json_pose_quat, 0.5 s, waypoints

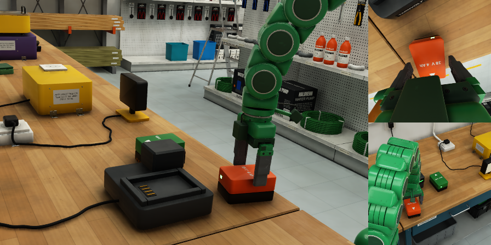R 347 330 64, 0 0 -100, 97 -22 0, 94. Camera -316 923 458, 81 -50 -32, -50 -86 8
{"arm": {"position": [0.347, 0.330, 0.064], "rotation": [0.000, 0.782, 0.623, 0.000], "gripper": 0.094}}

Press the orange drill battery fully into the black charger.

{"arm": {"position": [0.348, 0.330, 0.034], "rotation": [0.000, 0.782, 0.623, 0.001]}}
